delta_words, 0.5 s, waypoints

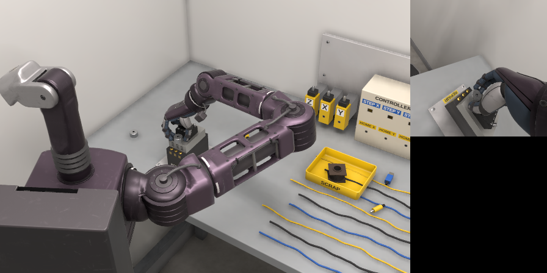R -109 937 1151, 0 100 0, -95 0 31, 26, tips 12 20 105, 20 59 105, 5 58 105, -8 33 55, -18 33 50. Base. Camera 1042, -3 63 77, 100 4 0

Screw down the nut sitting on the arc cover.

R left 1 up 1 near 1 ccw 2 close 9t500505500i500495500m501497501l501500500 B500500500
